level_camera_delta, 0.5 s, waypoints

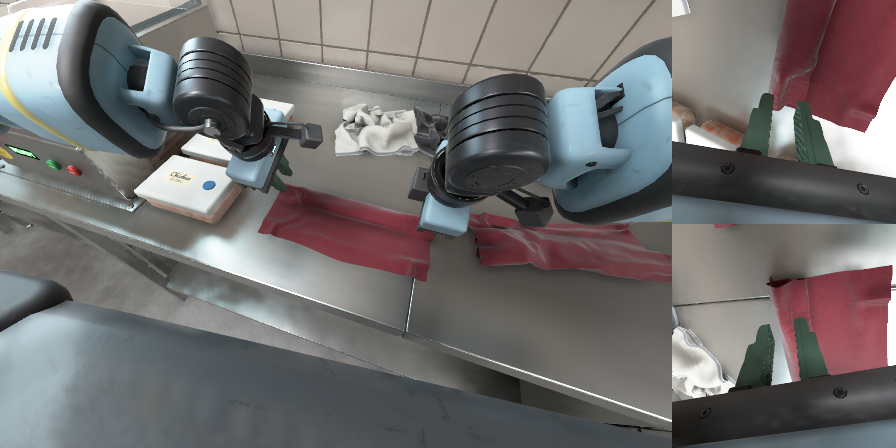R 152 317 249, 10 93 36, -29 37 -88, 21. L -99 319 331, 12 92 36, -30 38 -88, 21. Base. Head 12 54. Camera 393, 0 81 58, 100 0 0

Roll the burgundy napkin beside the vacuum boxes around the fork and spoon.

R500492501500500500509 L500489501500500500508 B500500500
